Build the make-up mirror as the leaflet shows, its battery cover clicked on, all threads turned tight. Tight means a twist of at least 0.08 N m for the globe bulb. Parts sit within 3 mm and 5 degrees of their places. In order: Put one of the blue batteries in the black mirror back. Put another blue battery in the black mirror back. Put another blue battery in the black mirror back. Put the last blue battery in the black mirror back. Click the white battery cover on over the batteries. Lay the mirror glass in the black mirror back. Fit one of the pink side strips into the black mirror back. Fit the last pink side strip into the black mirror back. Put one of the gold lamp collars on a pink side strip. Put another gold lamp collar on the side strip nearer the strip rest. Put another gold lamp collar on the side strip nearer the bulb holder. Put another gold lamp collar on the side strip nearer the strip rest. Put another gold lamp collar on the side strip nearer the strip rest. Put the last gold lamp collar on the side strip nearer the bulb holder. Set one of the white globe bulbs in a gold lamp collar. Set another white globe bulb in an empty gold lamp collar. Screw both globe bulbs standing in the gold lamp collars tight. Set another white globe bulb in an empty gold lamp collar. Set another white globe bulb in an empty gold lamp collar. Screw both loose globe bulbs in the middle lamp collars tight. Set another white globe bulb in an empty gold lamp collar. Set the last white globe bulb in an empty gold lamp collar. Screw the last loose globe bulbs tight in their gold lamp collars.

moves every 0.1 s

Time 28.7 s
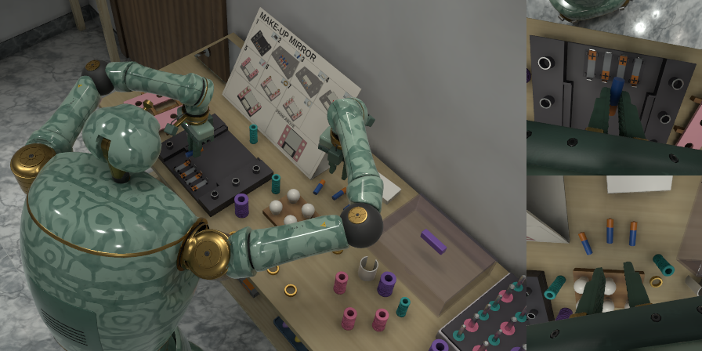C552 R548827506500600499581500441026e549777434 L454834530491599494445500583013e393794560

B496510538
B497507526
B499503514
hold
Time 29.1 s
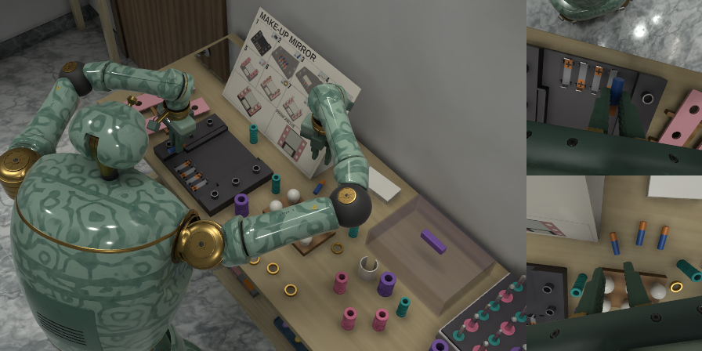C552 R538827518500600499586500448026e545777446 L442834534492599493438500578013e378794559

hold
hold
hold
L499502499
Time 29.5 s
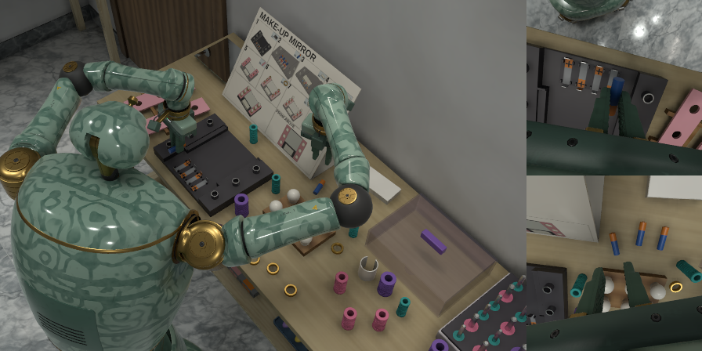C552 R538827518500600500586500448026e545777446 L442834534491599493438500578013e379794559

L500513498
L500524498
L500519498
hold
